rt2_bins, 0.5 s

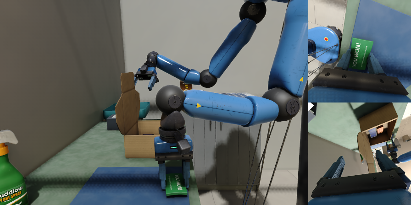R 623 -194 237, 27 70 -66, -93 36 0, 94. L 477 328 25, 0 0 -100, 100 8 0, 50. Base. Camera 479 854 329, 8 -98 -16, -100 -7 -6

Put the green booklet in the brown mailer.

0 128 128 128 128 128 128 0 157 87 165 127 116 121 123 128 128 128
